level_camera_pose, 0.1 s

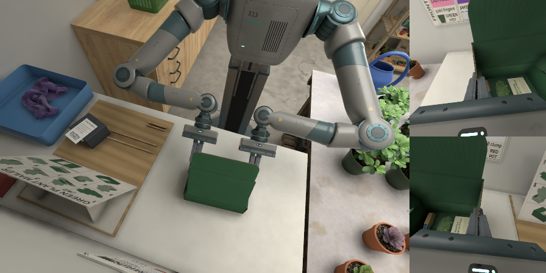R -9 734 303, -20 54 -81, -97 1 25, 2. L 207 736 252, -17 54 -82, -98 -1 20, 2. Base. Camera 875, 5 85 53, 100 -5 0
R498683326480554419403501525002 L552684313483554418402499520002 B500500500

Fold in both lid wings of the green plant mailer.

R498688327477537410403502526000 L552688315481537409402499520000
